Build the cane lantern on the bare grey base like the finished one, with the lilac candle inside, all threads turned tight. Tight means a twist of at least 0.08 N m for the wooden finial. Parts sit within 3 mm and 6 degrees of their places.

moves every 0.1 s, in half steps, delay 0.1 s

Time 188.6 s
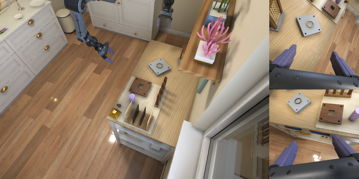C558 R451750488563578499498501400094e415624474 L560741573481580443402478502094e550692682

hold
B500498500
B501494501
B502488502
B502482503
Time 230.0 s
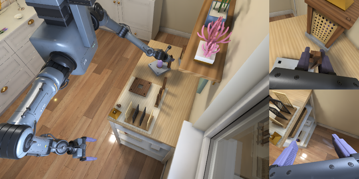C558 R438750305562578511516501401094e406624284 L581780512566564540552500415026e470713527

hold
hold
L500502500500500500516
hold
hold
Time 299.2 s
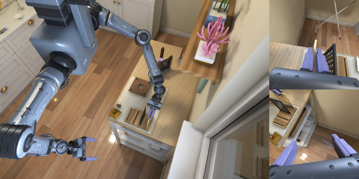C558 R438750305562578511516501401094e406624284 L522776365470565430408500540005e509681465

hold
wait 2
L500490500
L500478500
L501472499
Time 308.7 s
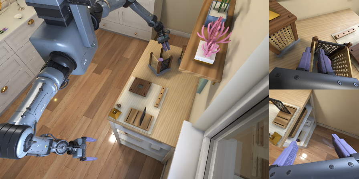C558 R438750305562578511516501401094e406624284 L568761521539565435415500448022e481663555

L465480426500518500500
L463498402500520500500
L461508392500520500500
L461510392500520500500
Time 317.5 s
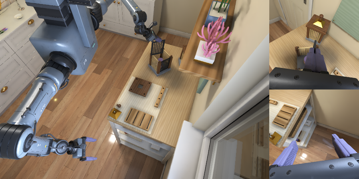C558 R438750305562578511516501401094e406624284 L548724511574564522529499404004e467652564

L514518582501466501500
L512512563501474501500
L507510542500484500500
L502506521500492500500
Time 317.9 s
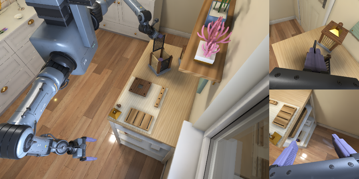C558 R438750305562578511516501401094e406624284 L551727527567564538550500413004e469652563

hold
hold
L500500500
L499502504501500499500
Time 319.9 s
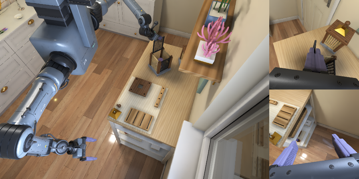C558 R438750305562578511516501401094e406624284 L551735530566563541552500415004e470653562

L499564499
L500572497e524512489
L500574500
L501574499
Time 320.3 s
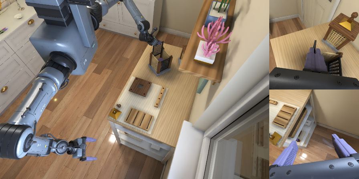C558 R438750305562578511516501401094e406624284 L551749530566563541552501415004e473656561

L499574499
L499570499e525530479
L500556500
L500540500
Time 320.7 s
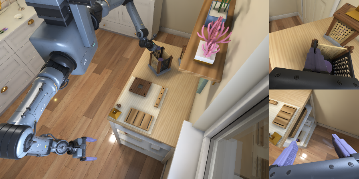C558 R438750305562578511516501401094e406624284 L551765530566563541552501415004e480661556

L500526500
L499518499
L499510501
hold
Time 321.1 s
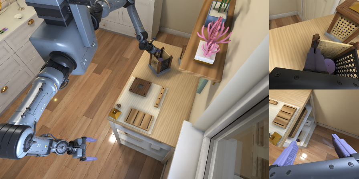C558 R438750305562578511516501401094e406624284 L551770530566563541552501415004e482664553

hold
L500500500
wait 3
L500500500500500500518
hold
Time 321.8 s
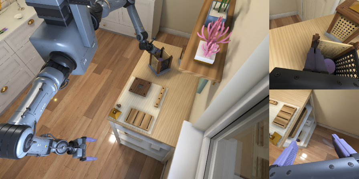C558 R438750305562578511516501401094e406624284 L551770530566563541552500415004e482665553

hold
hold
hold
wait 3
L493482496
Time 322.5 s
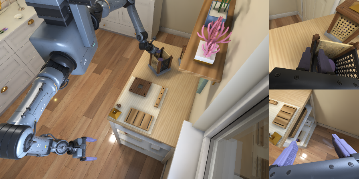C558 R438750305562578511516501401094e406624284 L551770530566563541552501415022e482665553

L486464492
L481450491
L480444484500502500540
L472448465499508501540
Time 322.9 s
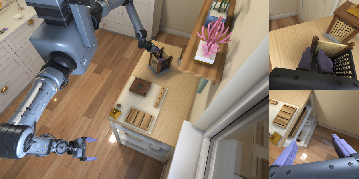C558 R438750305562578511516501401094e406624284 L548763528566563541552500415022e479662556

L463460443497514503540
L458482419499522504540
L456502404499526504537
L457510397497528506500e525518482
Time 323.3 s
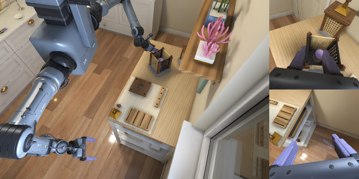C558 R438750305562578511516501401094e406624284 L540755516568565533543500410053e474659559

L456510395497528506500e525530479
L454512397497526506500e537532469
L454514397499528507500e550534459
L456518398500528506500e554540446
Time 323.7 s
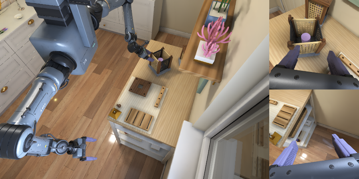C558 R438750305562578511516501401094e406624284 L530757494570569517524500403076e481664554

L453526401499528507500e558548436
L457536402497530506500e546556434
L460546408499530504500e526568440
L459558412500530506500e500576456
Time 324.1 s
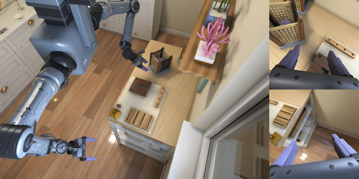C558 R438750305562578511516501401094e406624284 L520763471569573501502500400076e492675541

L461566416502530507500e482574469
L464576428502528507500e482564472
L468582434500528506500
L473584441500526506500
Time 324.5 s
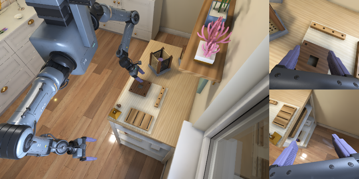C558 R438750305562578511516501401094e406624284 L511778453564576488480501402076e490691533

L473580450500522506500
L479562464500518506500
L487542476502512504500
L494520489500506503500
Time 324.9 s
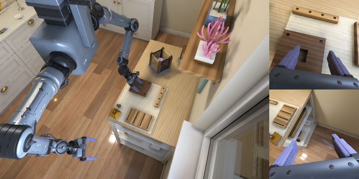C558 R438750305562578511516501401094e406624284 L505794442558578477463500407076e489700525

hold
hold
hold
hold
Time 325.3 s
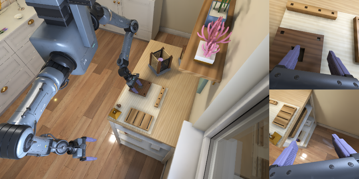C558 R438750305562578511516501401094e406624284 L505797441556579476461500408076e489701524

L500520500
L499540501
L497542500
L499534501
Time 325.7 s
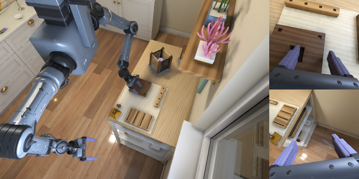C558 R438750305562578511516501401094e406624284 L504802441556579476461500408076e488703522

L500520500
hold
hold
L501500501500502500460
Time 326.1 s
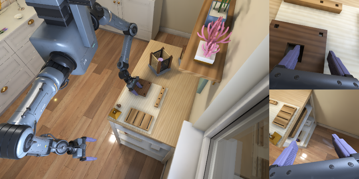C558 R438750305562578511516501401094e406624284 L504806441557579476461500408076e487705520

L501500501500502500460
L500500500501500499460
hold
L499500499500500500460
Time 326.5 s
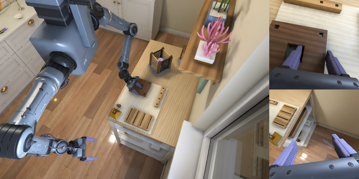C558 R438750305562578511516501401094e406624284 L505806441557579476460501408059e487705520

L501500501500500500490
L500500500500500500490
L500500500500500500490
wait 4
L500488500
L501474501
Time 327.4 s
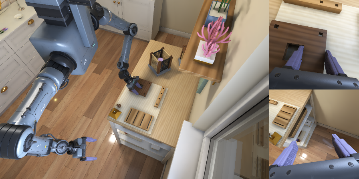C558 R438750305562578511516501401094e406624284 L504806441557579476460500408057e487705520

L507450507500494500500
L513428512500488500500
L522416523500482500500
L531412534501478499500
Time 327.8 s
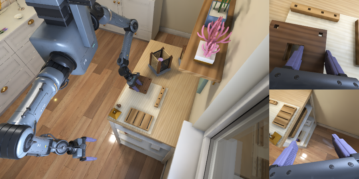C558 R438750305562578511516501401094e406624284 L506793443558579479466500406057e488700525

L536408537500476497500
L536408537499474499500
L534414534500476500500
L531422532500478500500
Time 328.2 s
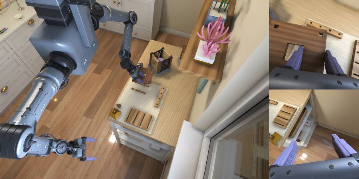C558 R438750305562577511516501401094e406624284 L514773451561579490484500401057e487692536

L529434530500480500500
L529446530500482500500
L531454529501484499500
L533454529500484497500
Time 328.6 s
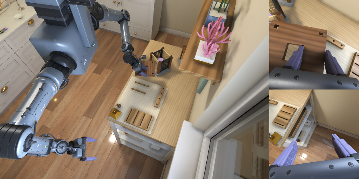C558 R438750305562578511516501401094e406624284 L519760458561579499498500400057e472695545

L544456538500482497500
L554462554501478499500
L564470566501476499500
L573482574501474499500
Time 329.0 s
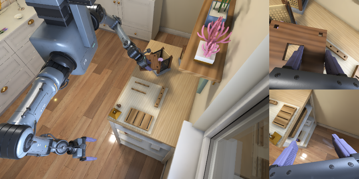C558 R438750305562578511516501401094e406624284 L529752467561579508512500401057e454707544

L576496580501474499500
L576504580500474497500
L576512577500474497500
L577516575501474499500e520518464
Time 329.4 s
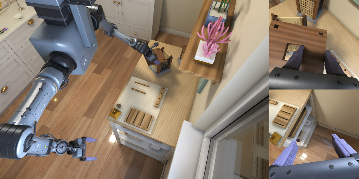C558 R438750305562578511516501401094e406624284 L544753484558579519531500405057e445717535

L573522571500476500500e526516467
L566528565499476499500e535504481
L558522558501480499500e536498490
L541516538501486499500e527500489
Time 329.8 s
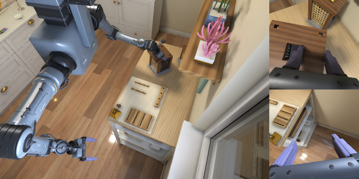C558 R438750305562578511516501401094e406624284 L559759500554579529548500412057e449720528

L522510521
hold
hold
hold
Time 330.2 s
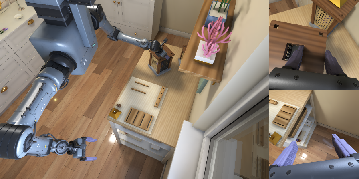C558 R438750305562578511516501401094e406624284 L563761504553579531551500414057e453721526

hold
L503502500501498501500
L503506500
L500508500
